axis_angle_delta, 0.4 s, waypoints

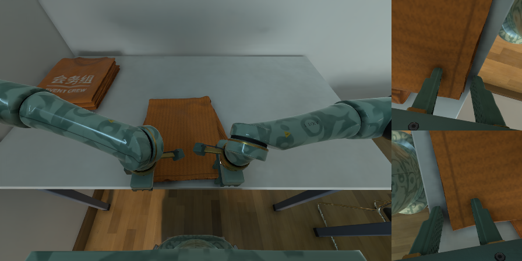R 347 -68 17, 4 18 -98, 100 6 5, 37. L 337 146 19, 4 18 -98, -100 -5 -5, 38. Base. Head 0 54. Camera 183 0 480, 58 0 -81, 0 -100 0

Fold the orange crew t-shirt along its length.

right position: -0.1 0.0 -0.2
left position: 0.0 0.0 -0.2
head: 0.1 -0.1
